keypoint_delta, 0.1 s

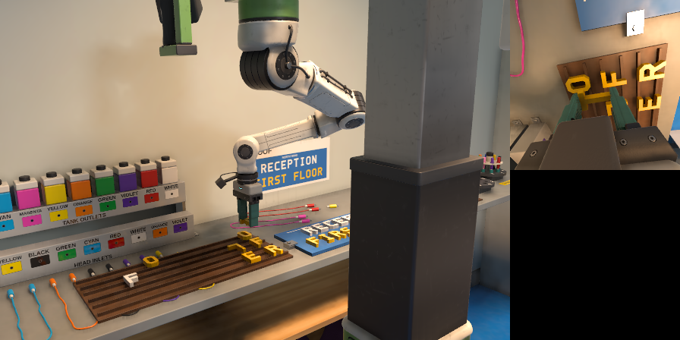R -33 469 1320, 0 100 0, 57 0 -82, 49. Base. Camera 1406, -1 23 97, 100 2 0

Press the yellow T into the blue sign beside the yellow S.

R562500517506501491494501507 B500500500
